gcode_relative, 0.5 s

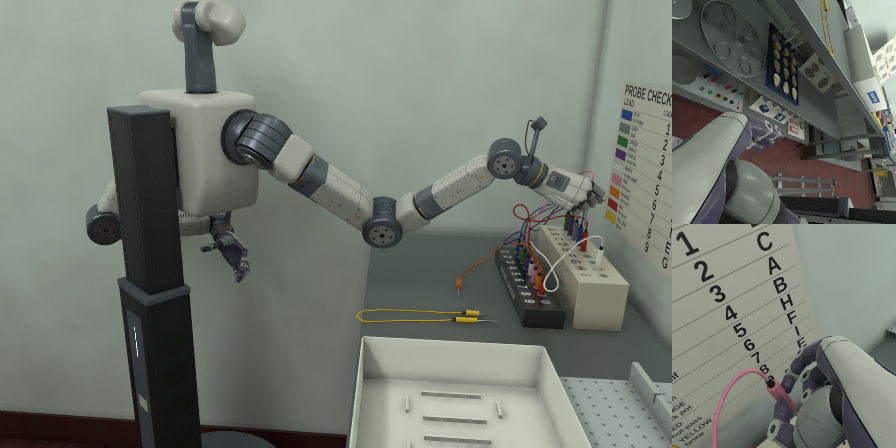R 577 -721 248, 82 -12 -56, -14 -99 1, 2, tips 18 34 106, 20 57 108, 7 45 62, -11 44 55, -22 42 50. L 98 27 14, -83 -56 -3, -51 73 46, 96, tips 15 12 123, 21 -106 124, 4 -106 125, -13 -107 122, -28 -104 102. Base. Camera -656 -1246 591, 64 70 -31, 74 -67 1

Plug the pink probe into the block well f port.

T1 G91 G1 X15.4 Y-0.2 Z-3.5 A0.8 B-2.6 C-0.2 S0.0
T1 M100 (little) -0.4 0.0 1.3
